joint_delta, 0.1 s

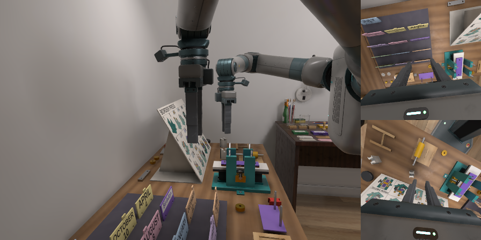R joints 104 39 -99 125 -81 83 58, 481 -155 146, 0 0 -100, -45 89 0, 30. L joints 132 52 -121 126 -68 79 75, 469 270 228, 0 0 -100, 18 -98 0, 65. Torso joints 663. Camera 281 793 363, 39 -90 -17, -92 -39 -3

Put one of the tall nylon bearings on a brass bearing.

R469549484484462495406500 L500500500499500500500500
